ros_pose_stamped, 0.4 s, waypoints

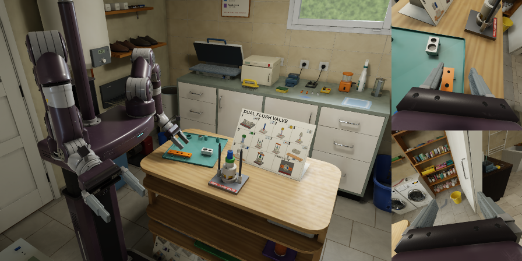R 446 -332 1277, 94 -16 -31, -20 -98 -10, 94. L 89 485 932, 72 8 -68, 11 -99 0, 60. Base. Camera 874 -706 1746, -45 77 -45, 86 50 -1
right_pose: {position: {x: 0.4465, y: -0.3320, z: 1.2774}, orientation: {x: 0.802, y: -0.109, z: 0.588, w: 0.020}}
right_gripper: {position: 0.0940}
left_pose: {position: {x: 0.0887, y: 0.4846, z: 0.9323}, orientation: {x: -0.916, y: -0.052, z: -0.397, w: 0.021}}
left_gripper: {position: 0.0605}
base: {forward: 0.0000, left: 0.0000, turn_left: 0.000}

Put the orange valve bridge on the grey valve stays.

right_pose: {position: {x: 0.4459, y: -0.3320, z: 1.2775}, orientation: {x: 0.802, y: -0.110, z: 0.587, w: 0.020}}
left_pose: {position: {x: 0.0517, y: 0.4956, z: 0.9108}, orientation: {x: -0.915, y: -0.076, z: -0.395, w: 0.034}}
base: {forward: 0.0001, left: 0.0000, turn_left: 0.000}
